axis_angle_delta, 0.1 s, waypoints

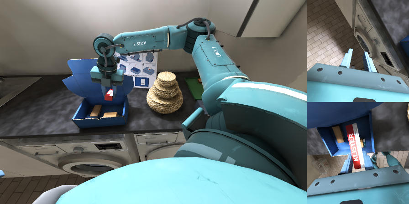R 488 -156 180, 13 17 -98, -58 -78 -22, 29. L 443 250 125, 43 4 -90, 10 -99 1, 33. Base. Head -43 44. Camera 89 -56 481, 53 -49 -69, -68 -73 0

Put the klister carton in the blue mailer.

right position: 2.0 2.1 -1.4; rotation: -0.89 -0.44 -0.12 6.2; gripper: 0.1
left position: 0.1 0.0 0.0; rotation: 0.93 0.20 -0.32 0.7
base: 0.0 0.0 0.0
head: 0.2 0.0
